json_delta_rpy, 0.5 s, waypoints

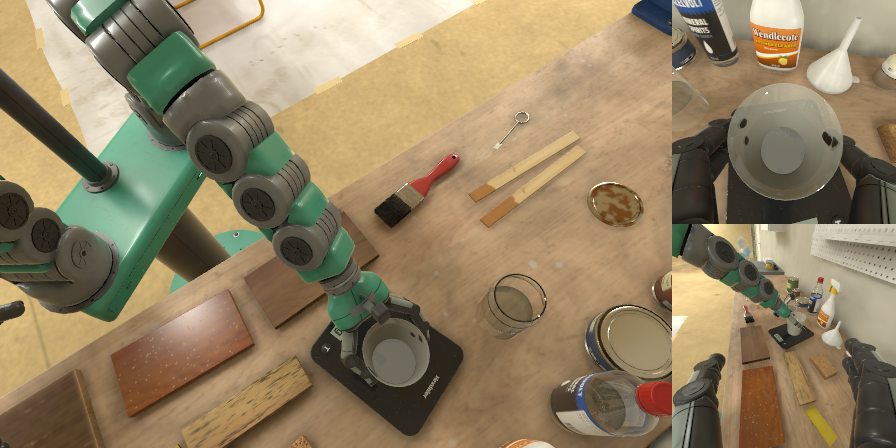R 362 -352 1207, 72 57 -41, 66 -75 12, 126, tips 0 -75 146, 12 74 147, -12 74 147. L 734 -140 973, 64 -33 -69, -46 -89 0, 83, tips 0 52 146, 12 -48 147, -12 -47 147. Camera 749 -241 1621, -26 38 -89, 92 39 -10

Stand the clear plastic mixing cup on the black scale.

{"right": {"position": {"x": 0.0, "y": 0.1, "z": 0.0}}, "left": {"position": {"x": -0.8, "y": 0.5, "z": -1.0}, "rotation": {"roll": 0.0, "pitch": 0.1, "yaw": 0.0}, "grip": 0.70, "thumb": {"thumb_x": 0.0, "thumb_y": 2.3, "thumb_z": -0.3}, "index": {"index_x": 0.0, "index_y": -3.4, "index_z": -0.1}, "middle": {"middle_x": 0.0, "middle_y": -3.4, "middle_z": -0.1}}}
